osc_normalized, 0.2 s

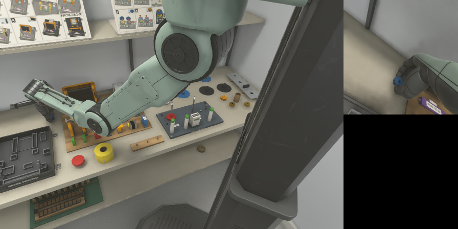R 790 -115 21, 0 0 -100, 76 -65 0, 26, tips 20 34 148, 31 79 150, 8 79 149, -13 49 71. Base. Camera -23 360 747, 26 -70 -67, -91 -40 6

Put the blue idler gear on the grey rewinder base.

[-0.026, -0.015, 0.157, 0.000, 0.000, 0.000, 0.81, 0.000, 0.000, 0.000, 0.000, 0.000, 0.000, 0.000, 0.000, 0.000, 0.000, 0.005, -0.012, 0.000, 0.000, 0.000]
